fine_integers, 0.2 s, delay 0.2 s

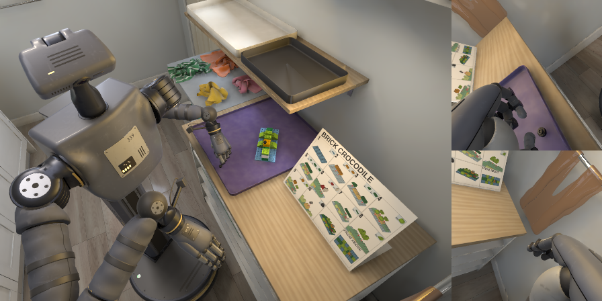R 419 -75 234, 0 0 -100, 99 15 0, 96, tips 15 -12 123, 21 106 124, 4 106 125, -13 107 122, -28 104 102. L 184 345 50, 0 0 -100, -85 53 0, 12, tips 18 -28 107, 17 -66 108, 7 -44 74, -10 -40 66, -22 -39 60. Base. Camera 676 -265 976, -40 54 -74, 85 53 -7
41900,-7512,23353,20481,23788,-36,9600,1495,-1205,12306,2111,10565,12424,395,10633,12532,-1254,10668,12163,-2816,10436,10223,18375,34523,4979,-15182,27475,38,1214,1769,-2786,10662,1738,-6644,10801,665,-4358,7383,-970,-4017,6573,-2161,-3873,5986,0,0,0

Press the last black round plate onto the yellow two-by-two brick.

41932,-7501,23338,20485,23783,-44,9600,1492,-1200,12307,2112,10562,12425,393,10631,12533,-1256,10666,12164,-2816,10434,10224,18624,34638,1544,-15193,27470,38,1221,1773,-2815,10641,1737,-6649,10797,664,-4359,7393,-975,-4016,6497,-2125,-3876,5909,0,4,1
